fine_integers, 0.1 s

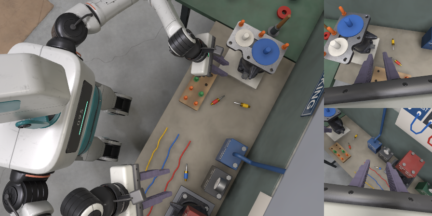R 419 -121 408, 57 19 -80, 31 -95 0, 46. L 547 277 201, 63 5 -77, 6 -100 -1, 28. Base. Camera 390 -13 1135, -3 11 -99, 98 21 0
41867,-12057,40826,-28530,-4563,-9528,4640,54740,27681,20132,-29324,-912,-10443,2845,0,0,0

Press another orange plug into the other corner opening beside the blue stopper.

41838,-12023,40813,-28535,-4563,-9543,4641,50794,25214,16745,-29561,-417,-10244,2845,-15,1,-1
